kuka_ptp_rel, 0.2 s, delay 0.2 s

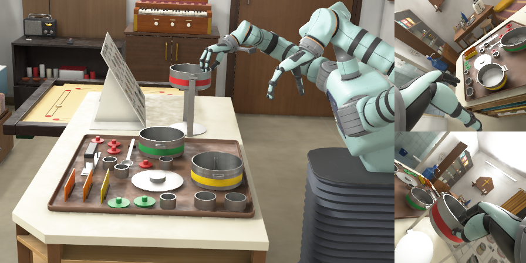R joints 114 70 -61 113 86 -65 67, 606 -59 204, 34 25 -90, 76 48 43, 0, tips 12 32 104, 20 43 105, 4 45 105. L joints 87 137 -28 116 144 -109 84, 386 430 267, 0 0 -100, -87 -50 0, 81, tips 13 10 103, 18 -89 104, 3 -90 105. Torso joints 83. Base. Camera 553 1854 640, 4 -94 -33, -100 -6 5

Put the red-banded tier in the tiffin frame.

R: PTP_REL {A1 -3.57, A2 -0.04, A3 -0.43, A4 2.27, A5 -5.14, A6 1.75, A7 1.99}
